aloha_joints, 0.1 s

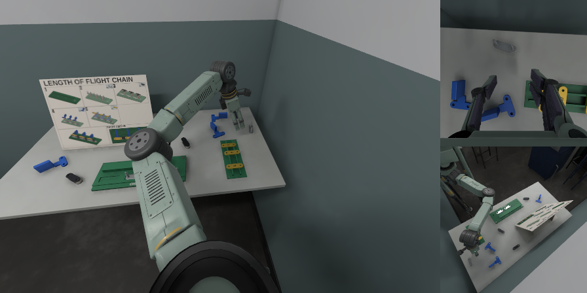R joints -31 88 72 78 87 91 37, 839 -138 89, 9 -30 -95, -99 -12 -6, 65. Torso joints 619. Base. Camera 237 -7 531, 70 -6 -71, -8 -100 0
[-0.544, 1.539, 1.250, 1.363, 1.525, 1.594, 0.640, 0.54, 0.619, 0.000, 0.000, 0.000]

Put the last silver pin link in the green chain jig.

[-0.406, 1.532, 1.233, 1.147, 1.470, 1.599, 0.851, 0.54, 0.619, 0.000, 0.000, 0.000]
